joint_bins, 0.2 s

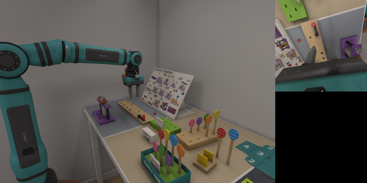R joints 11 -4 103 0 80 -81, 608 -106 964, 0 1 -100, -94 35 0, 35. Base. Camera -48 -721 1281, 71 63 -31, 66 -75 -4

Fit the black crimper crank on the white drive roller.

131 132 132 128 120 125 81 128 128 128
